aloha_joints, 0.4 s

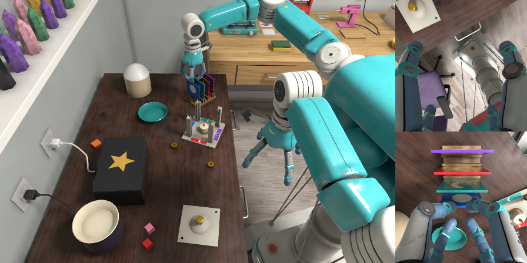R joints 52 99 -57 89 -78 81 116, 406 -585 133, 0 0 -100, 36 93 0, 24, tips 0 -19 123, 19 0 123, 0 19 123, -19 0 123. L joints 104 17 -62 92 -80 100 8, 349 -60 244, 0 0 -100, 0 -100 0, 126, tips 0 73 123, 73 0 123, 0 -73 123, -73 0 123. Torso joints 356. Camera 650 272 775, -20 -65 -73, -96 29 1
[1.816, 0.302, -1.089, 1.601, -1.389, 1.741, 0.132, 1.00, 0.000, 0.073, 0.123, 0.073, 0.000, 0.123, 0.000, -0.073, 0.123, -0.073, 0.000, 0.123, 0.914, 1.724, -0.988, 1.555, -1.364, 1.408, 2.018, 0.19, 0.000, -0.019, 0.123, 0.019, 0.000, 0.123, 0.000, 0.019, 0.123, -0.019, 0.000, 0.123, 0.356]

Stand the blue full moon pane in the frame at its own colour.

[1.816, 0.302, -1.089, 1.601, -1.389, 1.741, 0.132, 1.00, 0.000, 0.073, 0.123, 0.073, 0.000, 0.123, 0.000, -0.073, 0.123, -0.073, 0.000, 0.123, 0.876, 1.711, -1.003, 1.569, -1.378, 1.351, 2.027, 0.15, 0.000, -0.015, 0.123, 0.015, 0.000, 0.123, 0.000, 0.015, 0.123, -0.015, 0.000, 0.123, 0.356]
